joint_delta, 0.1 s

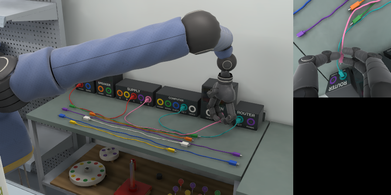R joints 114 48 -131 83 -70 19 53, 838 -519 69, -2 1 -100, 35 94 0, 3, tips 0 -15 159, 15 8 161, -15 12 160. Torso joints 676. Base. Camera -396 -1181 824, 68 60 -42, 65 -76 -2

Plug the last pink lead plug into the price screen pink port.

R490499519500489493410497t500523484i500481487m500480489 T499 B500500500
